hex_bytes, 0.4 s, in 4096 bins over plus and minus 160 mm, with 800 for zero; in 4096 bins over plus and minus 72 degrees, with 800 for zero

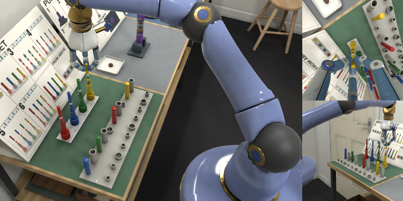R -163 634 689, -1 100 1, 21 1 -98, 4, tips 0 -9 146, 9 5 146, -9 5 146. Base. Camera 801, 6 75 66, 100 -7 0

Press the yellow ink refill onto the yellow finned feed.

80E80482A800800800FFF800800800800800800800800800800800800
